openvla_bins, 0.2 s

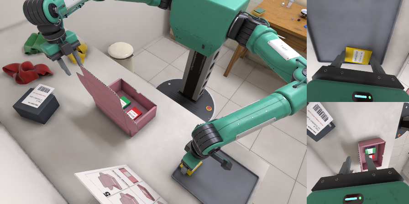R -295 -127 720, 15 66 74, 66 -62 42, 44. L 145 234 737, -6 60 80, -73 52 -45, 77. Base. Camera 737, 6 -61 -79

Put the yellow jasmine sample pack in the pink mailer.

128 128 128 128 128 128 102 128 128 127 128 128 128 167 128 128 128
